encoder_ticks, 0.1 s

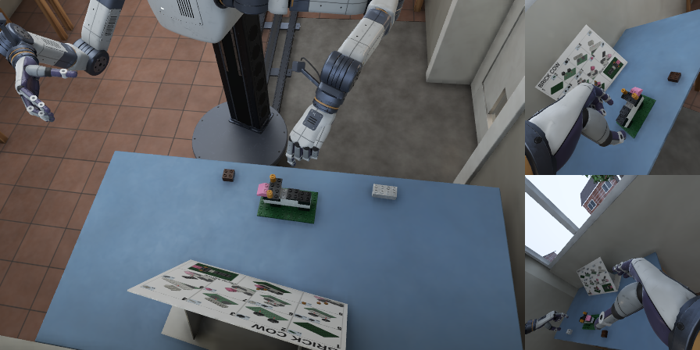R joints 36 18 -7 112 75 -72 60, 538 -48 341, -19 96 -19, 98 19 -3, 96, tips 15 -12 123, 21 106 124, 4 106 125, -13 107 122, -28 104 102. L joints 105 119 -99 121 94 -58 -12, 354 504 186, 6 -2 -100, -98 20 -6, 40, tips 15 -9 124, 15 -84 126, 6 -44 74, -10 -40 66, -21 -39 59. Torso joints 615. Base. Camera 838 742 1002, -40 -31 -86, -48 87 -9
2455,2248,1963,3319,2902,1229,2726,96,15,-12,123,21,106,124,4,106,125,-13,107,122,-28,104,102,3242,3406,927,3420,3118,1388,1912,40,15,-9,124,15,-84,126,6,-44,74,-10,-40,66,-21,-39,59,615,0,0,2048

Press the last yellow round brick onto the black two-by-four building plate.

2455,2248,1963,3318,2902,1229,2725,96,15,-12,123,21,106,124,4,106,125,-13,107,122,-28,104,102,3241,3414,936,3412,3131,1377,1895,40,15,-9,124,15,-85,126,6,-44,74,-10,-40,66,-21,-39,59,615,0,0,2048
